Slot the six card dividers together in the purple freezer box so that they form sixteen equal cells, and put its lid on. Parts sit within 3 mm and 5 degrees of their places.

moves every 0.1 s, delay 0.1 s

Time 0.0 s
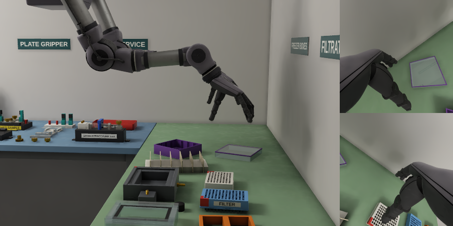C509 R553557597500600500600500492096t515488623i526605624m505606625r484606622l460602603e450509612 L559558694500600500400500509096t515512623i526395624m505394625r484394622l460398603e455511694

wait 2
Rr501490501l500498501
Rr504458494l505476507
Rr505437467l511447495
Rr503450447l512440467
Rr501479458l507463454
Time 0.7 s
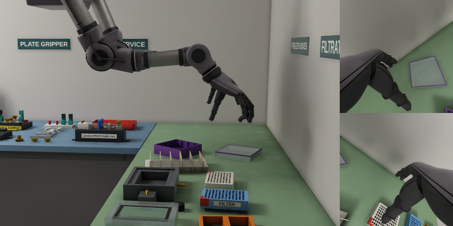C509 R553557597500600500600500492096t515488623i526605624m505606625r488561613l466574609e450509612 L559558694500600500400500509096t515512623i526395624m505394625r484394622l460398603e455511694

Rr500497480l501490466
Rr500499493l499502485
Rr500500495l500501494
B498502503
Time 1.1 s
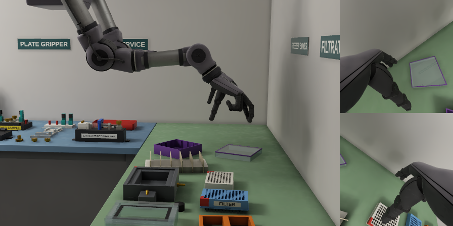C509 R553557597500600500600500492096t515488623i526605624m505606625r489540570l473538563e450509612 L559558694500600500400500509096t515512623i526395624m505394625r484394622l460398603e455511694

B493505513
B486511525
B478516538
B471521549
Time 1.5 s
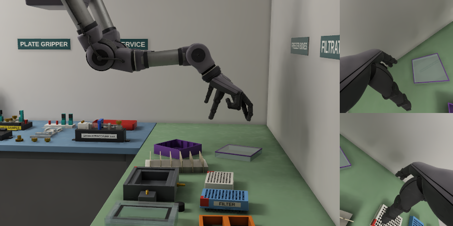C509 R553557604500600500600500495096t515488623i526605624m505606625r489540566l473538560e449509616 L555557701500600500400500505096t515512623i526395624m505394625r484394622l460398603e451511698

B465524558
B461527566
B458529572
B456530576
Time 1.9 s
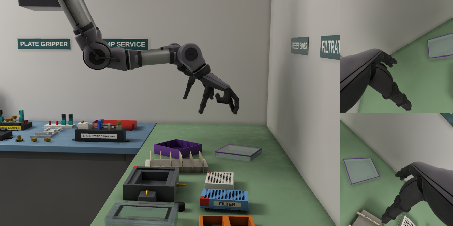C509 R545557640500600500599500512096t515488623i526605624m505606625r489540566l473538560e441509634 L531557736500600500401500488096t515512623i526395624m505394625r484394622l460398603e429511715

B454531577
B455530576
B456530574
B460527568
